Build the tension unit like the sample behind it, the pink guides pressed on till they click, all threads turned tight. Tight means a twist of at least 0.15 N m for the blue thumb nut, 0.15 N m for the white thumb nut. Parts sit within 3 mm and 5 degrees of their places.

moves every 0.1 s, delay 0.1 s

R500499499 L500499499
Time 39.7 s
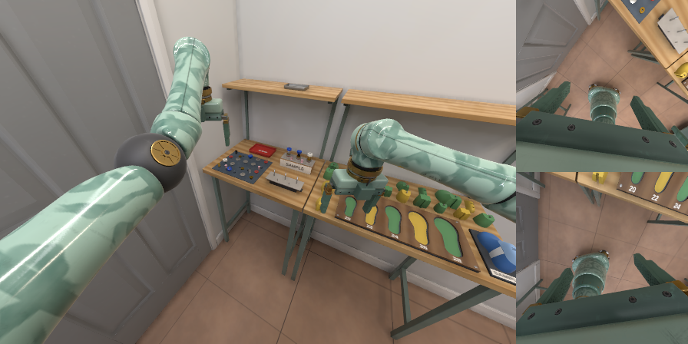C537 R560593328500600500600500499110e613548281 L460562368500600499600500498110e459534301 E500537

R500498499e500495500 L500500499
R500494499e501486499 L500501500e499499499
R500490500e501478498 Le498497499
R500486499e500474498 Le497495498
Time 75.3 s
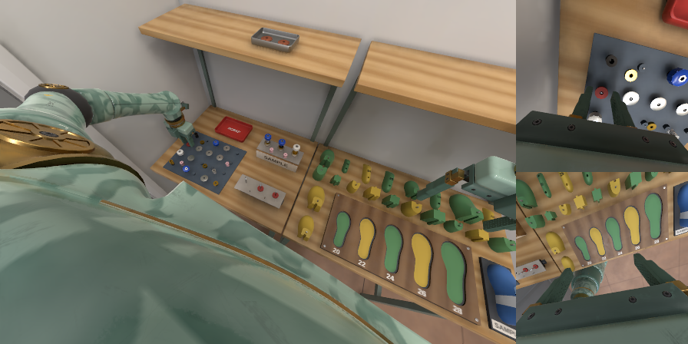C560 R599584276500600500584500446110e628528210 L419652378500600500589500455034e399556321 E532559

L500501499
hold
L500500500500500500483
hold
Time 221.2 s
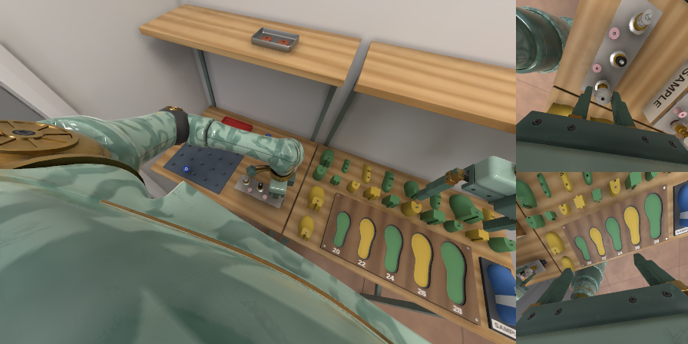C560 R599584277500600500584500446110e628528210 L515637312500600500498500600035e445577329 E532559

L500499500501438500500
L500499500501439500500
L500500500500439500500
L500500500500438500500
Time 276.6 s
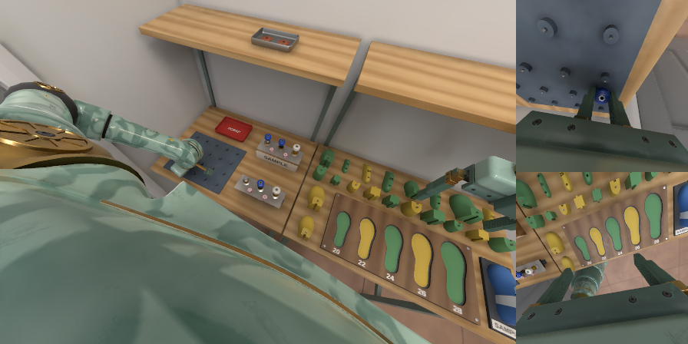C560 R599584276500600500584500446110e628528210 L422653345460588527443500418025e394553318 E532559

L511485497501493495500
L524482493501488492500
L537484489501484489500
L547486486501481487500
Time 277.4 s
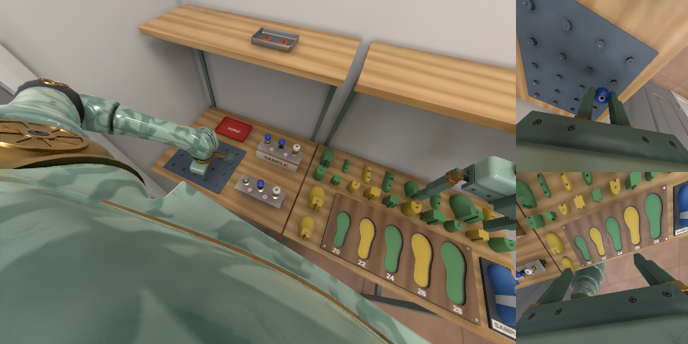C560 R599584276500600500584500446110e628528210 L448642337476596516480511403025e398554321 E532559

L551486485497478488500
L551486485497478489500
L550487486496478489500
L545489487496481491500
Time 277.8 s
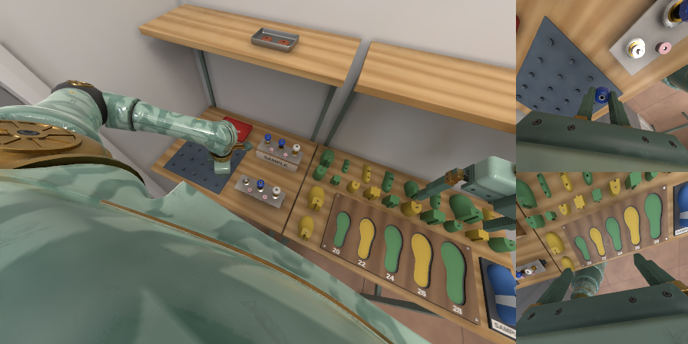C560 R599584277500600500584500446110e628528210 L472636331490599506518508402025e410559328 E532559

L537492489496484492500
L527496492497489495500
L517500495498493497500
L508501498
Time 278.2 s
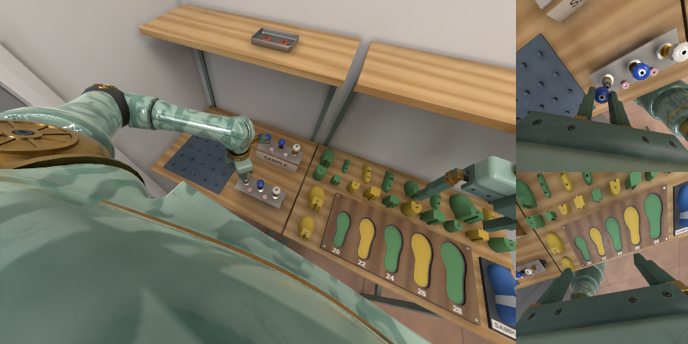C560 R599584277500600500584500446110e628528210 L486633326499600500538501408025e417562330 E532559

hold
hold
hold
L499501499501500499500
L500503499501500497500
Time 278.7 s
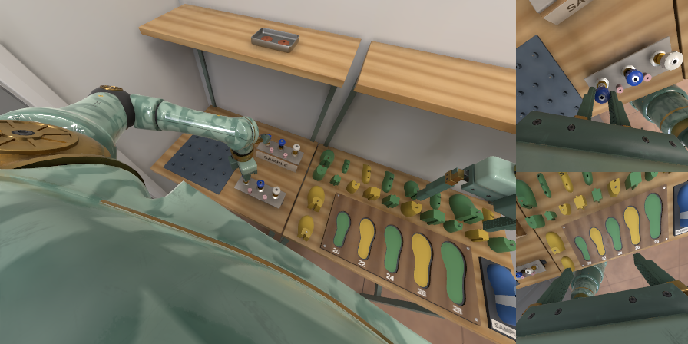C560 R599584277500600500584500446110e628528210 L487634326500600500540500408025e417563330 E532559

L500504500501500497500
L500505500501500498500
L500505500
L500504500
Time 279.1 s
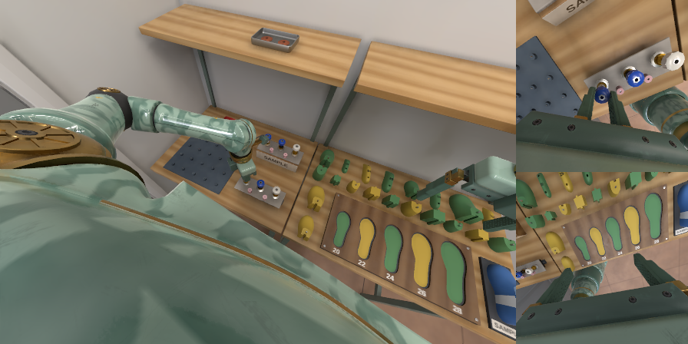C560 R600584277500600500584500446110e628528210 L487635326503600501540500408025e415563329 E532559

L500500500
hold
hold
hold
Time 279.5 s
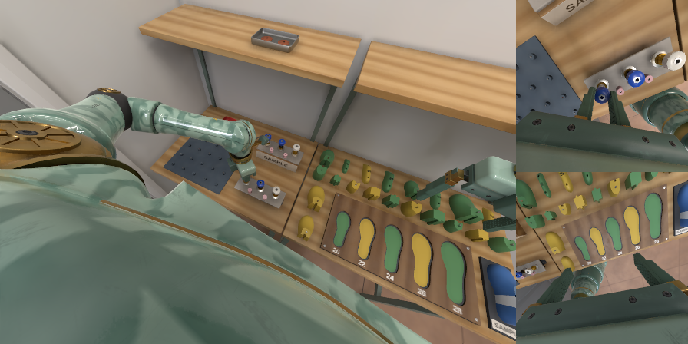C560 R599585276500600500584500446110e628528210 L487635326503600501540500408025e415563329 E532559

hold
hold
L500499500
L500497500
hold
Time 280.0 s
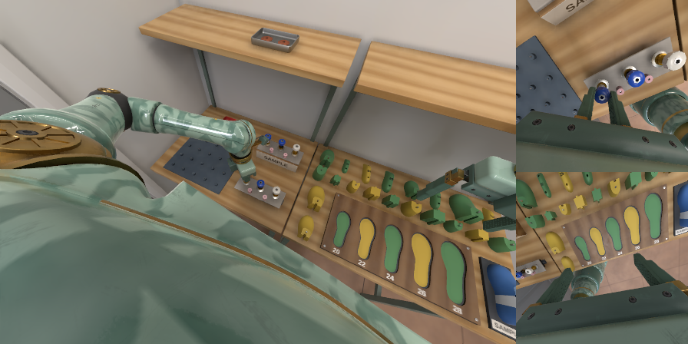C560 R600584277500600500584500446110e628528210 L487635326503600501540500408025e415563329 E532559

L500498500
hold
L500501500
L500503500
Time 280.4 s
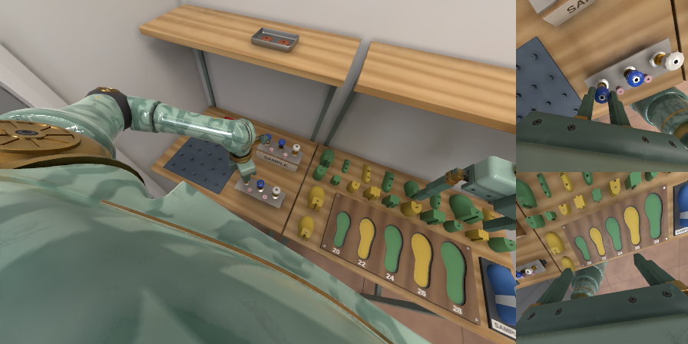C560 R599584277500600500584500446110e628528210 L487635326503600501540500408025e415563329 E532559

L500504499
L500504499
L500500500
hold
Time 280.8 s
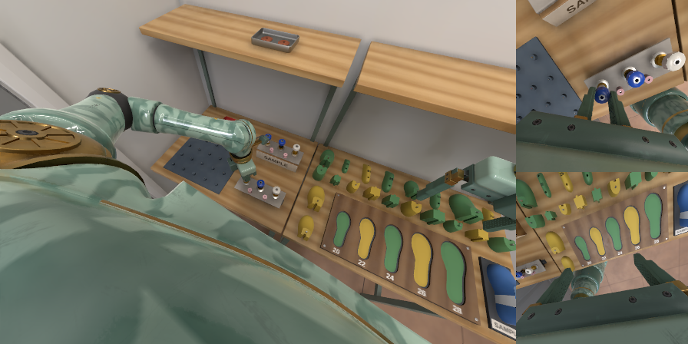C560 R600584277500600500584500446110e628528211 L488635327503600502540500408025e416563329 E532559

hold
hold
hold
hold
L500499499
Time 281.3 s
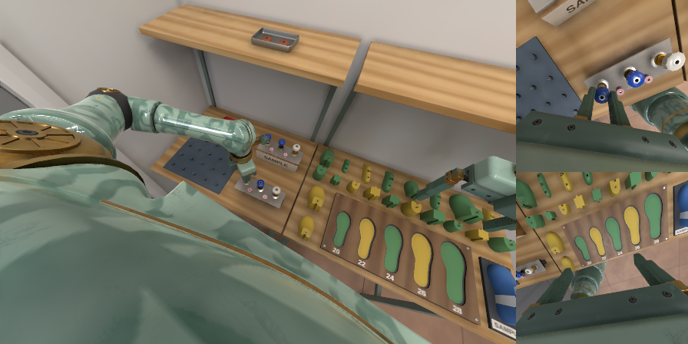C560 R599584277500600500584500446110e628528210 L487635326503600501540500408025e415563329 E532559

L500498499
L500498500
L500498500
L500499500
L500502500
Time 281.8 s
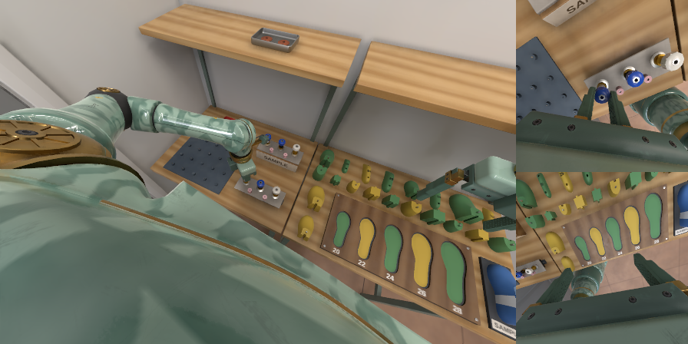C560 R600584277500600500584500446110e628528210 L488635326503600501540500408025e415563329 E532559

L500504500
L500504499
L500500500
hold
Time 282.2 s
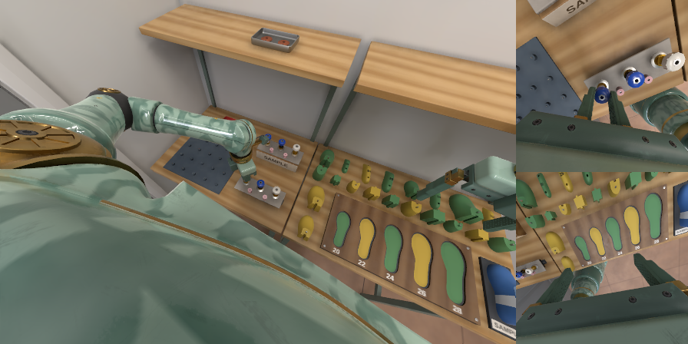C560 R600584277500600500584500446110e628528211 L488635326503600502540500408025e416563329 E532559

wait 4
L500499499
hold
L500498499
L499498499
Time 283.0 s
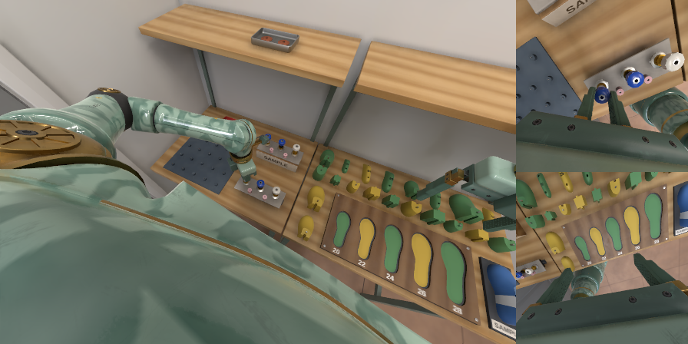C560 R599584277500600500584500446110e628528210 L488635326503600501540500408025e416563329 E532559

L498499499
L498501499
L499503499
L500504499
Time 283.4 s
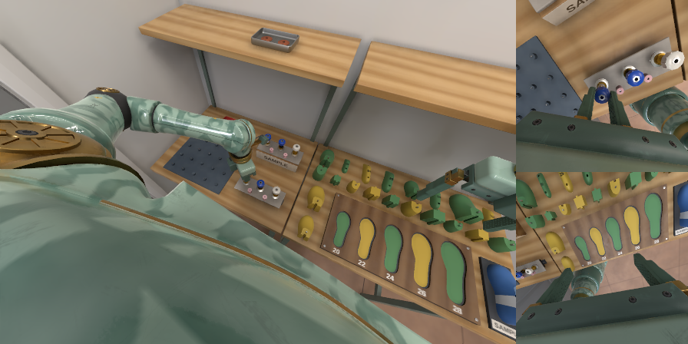C560 R600584277500600500584500446110e628528210 L487635326503600501540500408025e415563329 E532559

L500503499
L500502499
L500500499
hold
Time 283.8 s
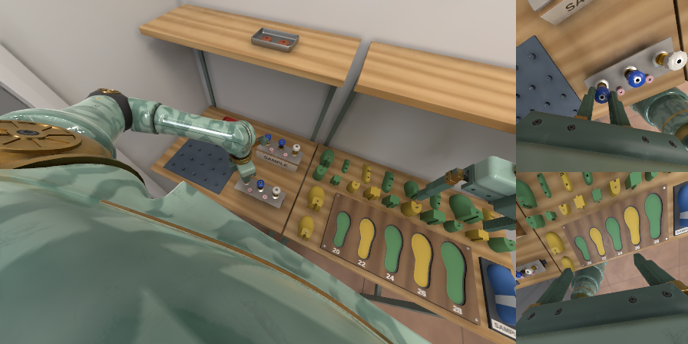C560 R600584277500600500584500446110e628528210 L487636326503600502540500408025e415564329 E532559

hold
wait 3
L500500499501524500504
L500500499501548501500
L500500499502559501500
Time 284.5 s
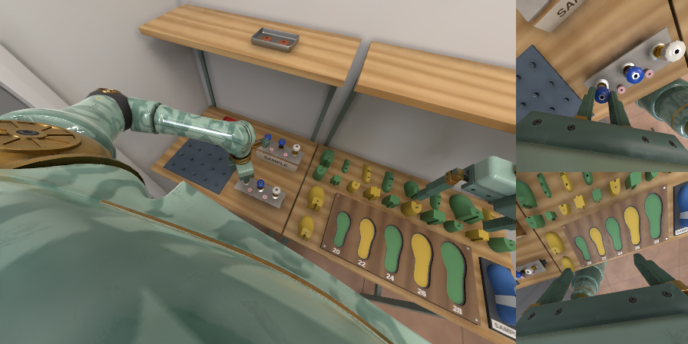C560 R600584276500600500584500446110e628528210 L487636326503600501508500400025e415563329 E532559

L499500499503560501500
L499500499503560501500
L500500499503561501500
L500500499503561501500
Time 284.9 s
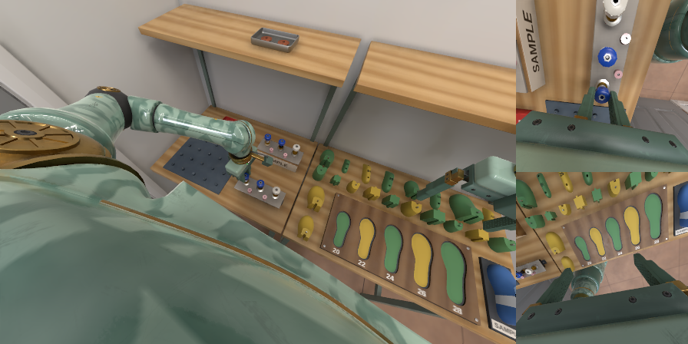C560 R599585276500600500584500446110e627528210 L487636326503600501429502429025e416563329 E532559

L500500499503561500500
L500500499502560500500
L500500499502560500500
L499500499503560500500
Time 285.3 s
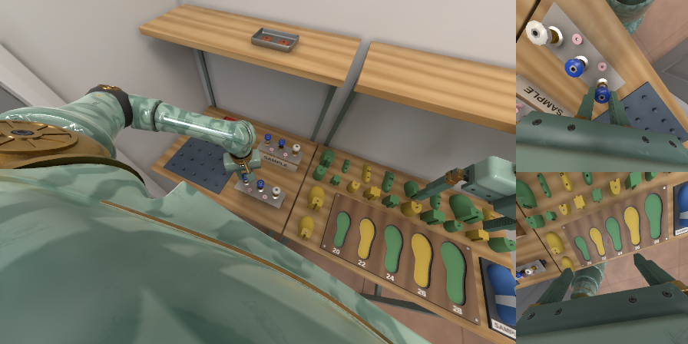C560 R599584276500600500584500446110e628528210 L487636326503600500400503508025e416562330 E532559

L499500499503561500500
L499500499502561501500
L499500499502560501500
L499500499502560501500
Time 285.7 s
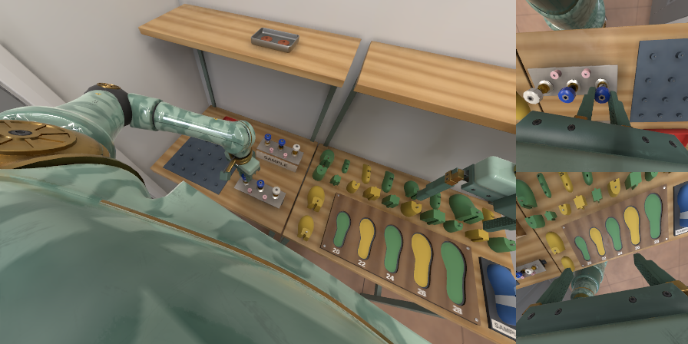C560 R599584276500600500584500446110e628528210 L487636326503600501442501581025e416561330 E532559

L499500499502560501500
L499500499503561501500
L499500499503557501500
L499500499502536501500
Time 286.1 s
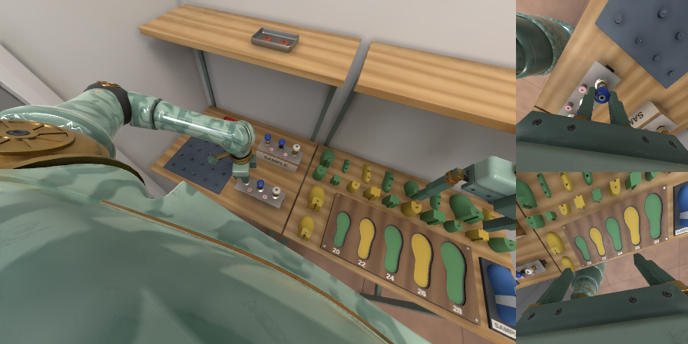C560 R599585276500600500584500446110e627528210 L487636326503600501523499597025e416560331 E532559

L499499499501514501500
hold
hold
L499499499500475500510
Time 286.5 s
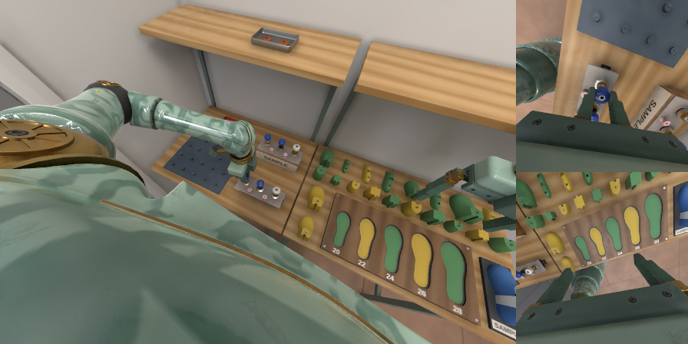C560 R599584276500600500584500446110e627528210 L487636326503600501535498594025e416560331 E532559

L499499499499451500500
L500500500499439500500
L500500500499438499500
L500500500499438499500
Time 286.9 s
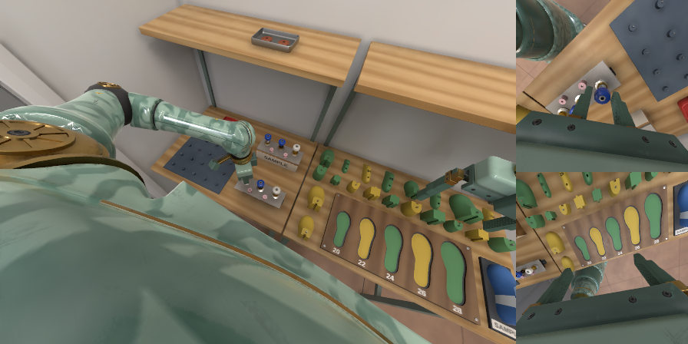C560 R599584277500600500584500446110e628528210 L487636326503600501458500591035e416561330 E532559

L500499500498438499500
L500500500498438499500
L500500500498439499500
L500500500498439500500
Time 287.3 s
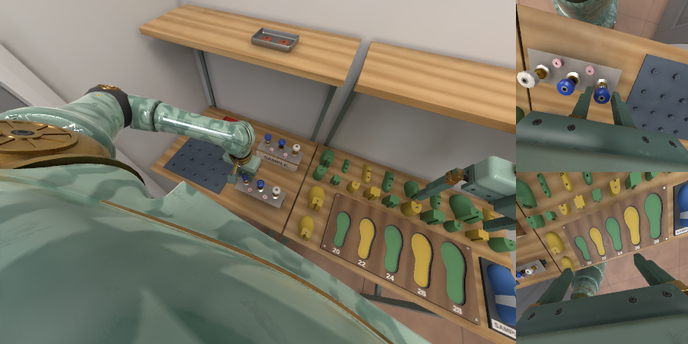C560 R599584277500600500584500446110e628528210 L487636326503600501403503524035e415562330 E532559

L500499500498438500500
L500499499498438499500
L500500499499439499500
L499500500498439499500
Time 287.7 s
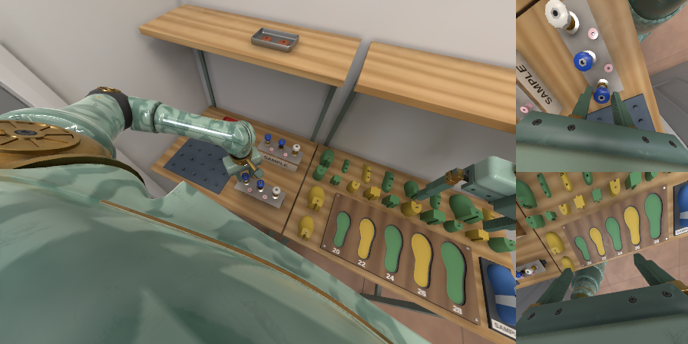C560 R599584277500600500584500446110e628528210 L487636326503600501414503449035e415563329 E532559

L500500500498438499500
L500500500498438499500e501499501
L500499500498438499500
L499499500498438499500
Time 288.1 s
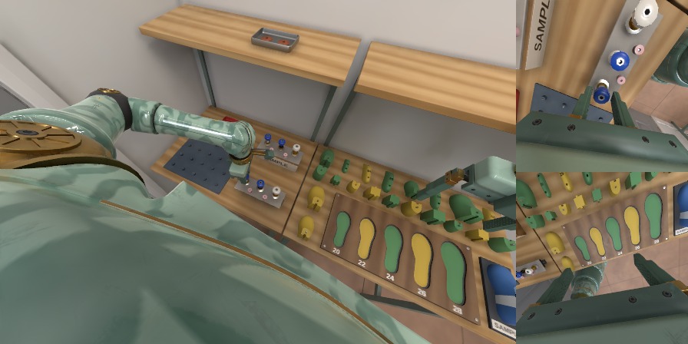C560 R599584276500600500584500446110e628528210 L487636326503600502486502401035e415563329 E532559

L499500499498439499500
L500500499498439499500
L501499500498438499500
L500499500498438499500
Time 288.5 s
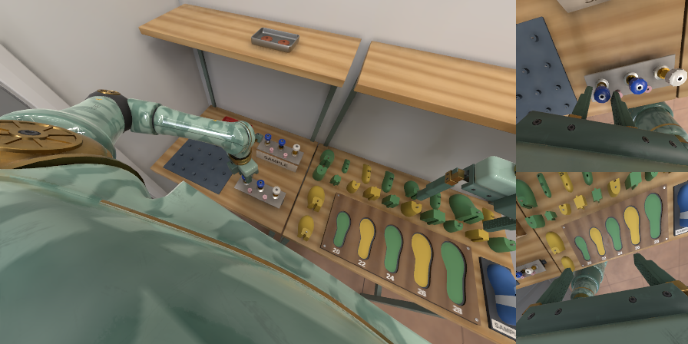C560 R599584276500600500584500446110e628528210 L487636326503600502576499436035e415564328 E532559

L499500499498438499500
L500500499498439499500
L500500500498447499486
L500500500499488500500
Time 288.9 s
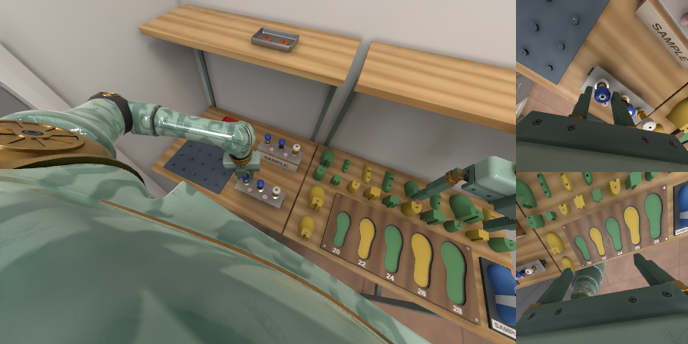C560 R599584276500600500584500446110e628528210 L487636326503600501599497515027e415565328 E532559

L499500500501533501500
L499500500502557501500
L500500500502561501500
L500500500502562501490
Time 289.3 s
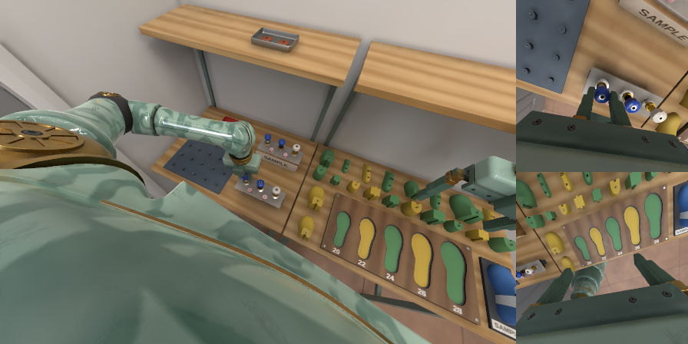C560 R599584276500600500584500446110e628528210 L487636326503600501593498463027e415565328 E532559

L500500500502562501500
L500500500502562501500
L500500500503562501500
L500500500503562501500
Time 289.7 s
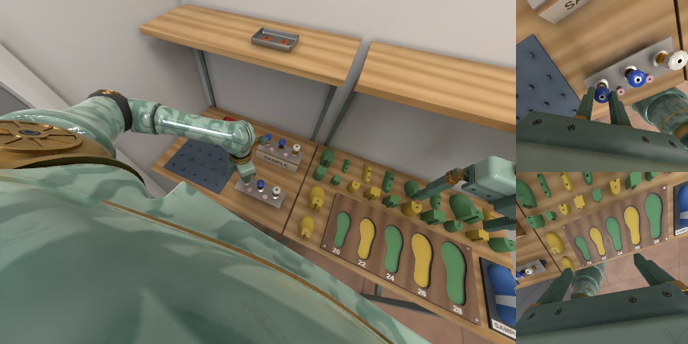C560 R599584276500600500584500446110e628528210 L487636326503600500519500402026e415564329 E532559

L500499499503562501500
L500499499503561500500
L500499499503562500500
L500499499503562500500
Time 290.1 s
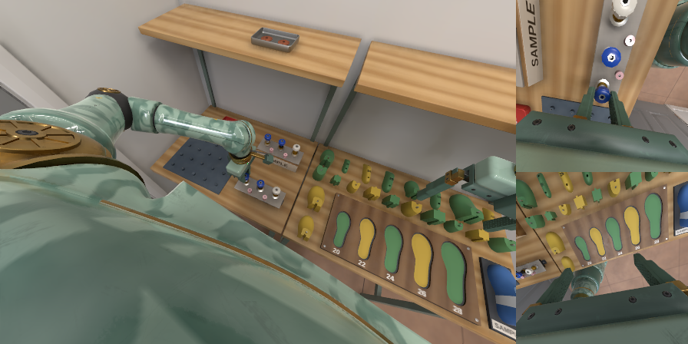C560 R599584276500600500584500446110e627528210 L487636326502600500435502424026e415563329 E532559

L500499499503562500500
L500499498503562500500
L500499498503562500500
L500499498502562500500
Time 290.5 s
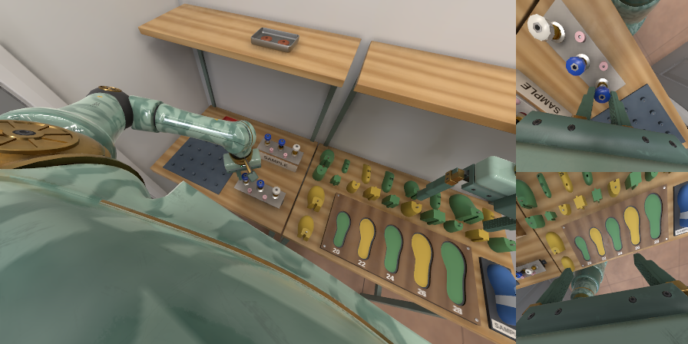C560 R599584276500600500584500446110e628528210 L487636326502600502400502503026e416563330 E532559

L500499498501562500500
L499499498502561501500e500494503
L499499498502561501500
L499499498502562501500
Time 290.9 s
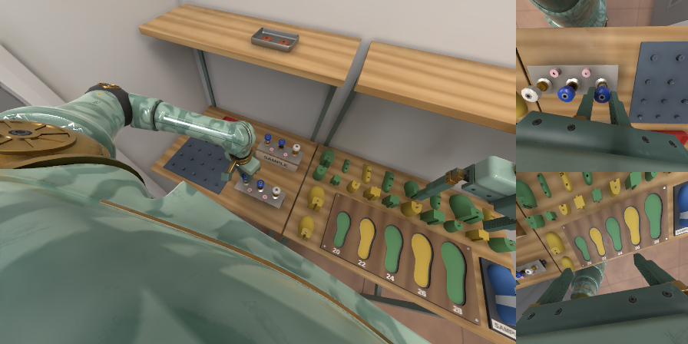C560 R599584276500600500584500446110e627528210 L487636326503600501440501580026e416561330 E532559

L499500499502562501500
L499500499502562501500
L499500499503558501500
L499500499503537501500
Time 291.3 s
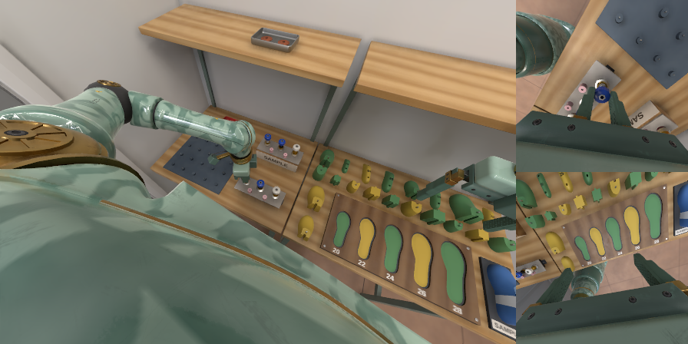C560 R599584276500600500584500446110e627528210 L487636326503600500513499599026e416560331 E532559

L499499499502514500500
hold
L499499499501500500500
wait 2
L500499499500500500500
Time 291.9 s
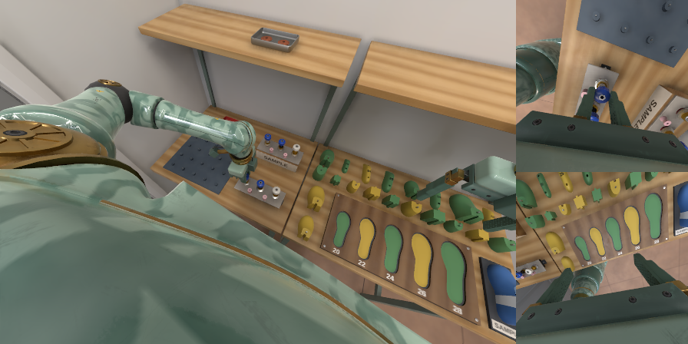C560 R599584276500600500584500446110e628528210 L487636326503600501536499593026e417560331 E532559

hold
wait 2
L499499499500475500510
L499499499499450499509
L499500500499439499500
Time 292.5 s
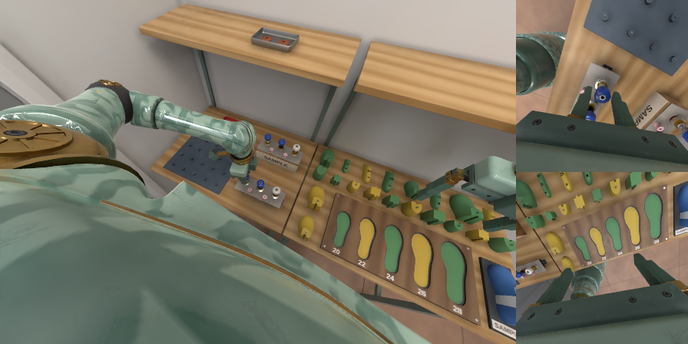C560 R599584277500600500584500446110e628528210 L487636326503600501502499600035e416560331 E532559

L499500500499438499500
L500500500498438499500
L500500500498438499500
L500500500498438499500
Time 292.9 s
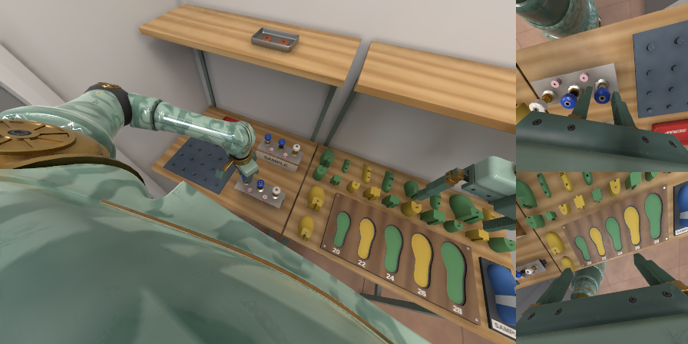C560 R599584276500600500584500446110e628528210 L487636326503600501423502564035e416561330 E532559

L500499500498438499500
L500499500498438500500
L500500500498438500500
L500500500498439499500
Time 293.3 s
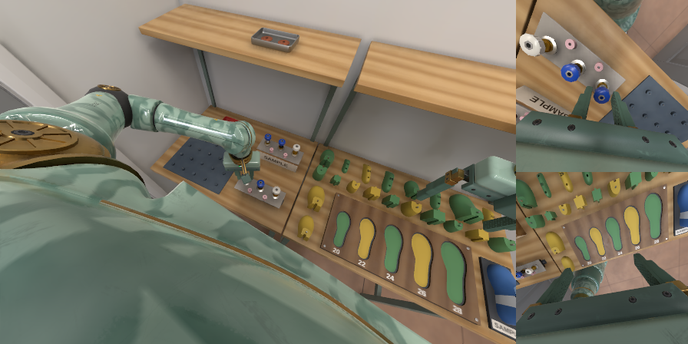C560 R599584276500600500584500446110e628528210 L487636326503600501402503479035e416562330 E532559

L499500499499439499500
L499499499498438499500
L500499500498438499500
L500500500498438499500
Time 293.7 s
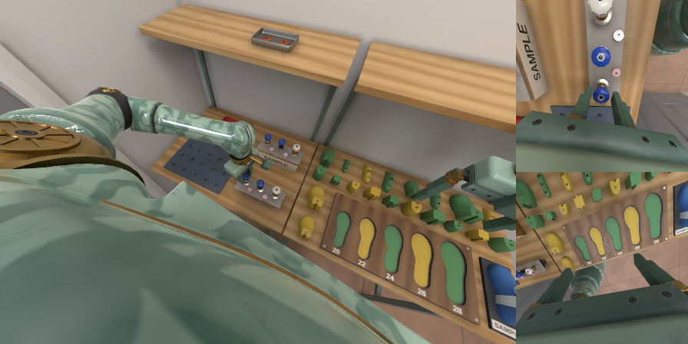C560 R599584277500600500584500446110e628528210 L487636326503600501455503411035e415563329 E532559

L500500499498439499500
L500500500498439499500
L500499500498438499500
L500500500498438500500
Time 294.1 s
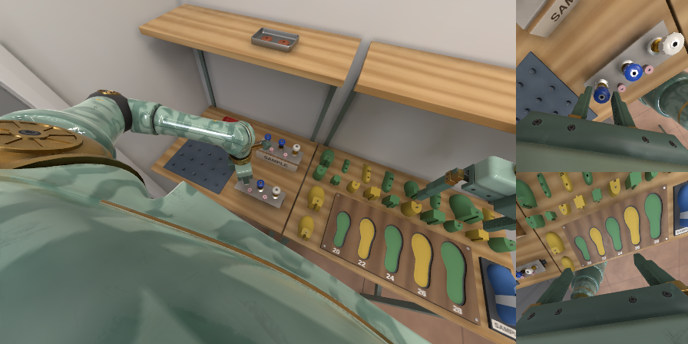C560 R599584276500600500584500446110e628528210 L487636326503600502541500409035e415564328 E532559

L500500499498439499500
L500500499498439499500
L499499500498438499500
L499499500498438499500
